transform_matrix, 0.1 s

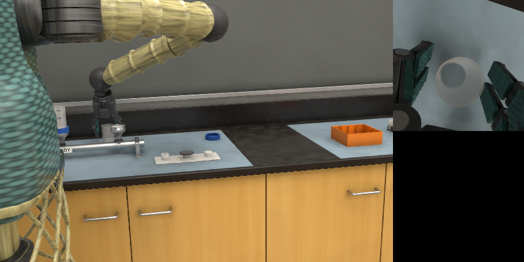R 823 -161 967, 43 3 -90, 8 -100 0, 70. Base. Camera -891 -430 1357, 97 -4 -23, -5 -100 -4
matrix: 0.902 0.077 0.425 0.823 0.071 -0.997 0.030 -0.161 0.427 0.004 -0.904 0.967; gripper: 0.070
base: 0.000 0.000 0.000

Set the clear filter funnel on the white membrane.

matrix: 0.901 0.077 0.426 0.823 0.071 -0.997 0.030 -0.161 0.427 0.003 -0.904 0.968; gripper: 0.043
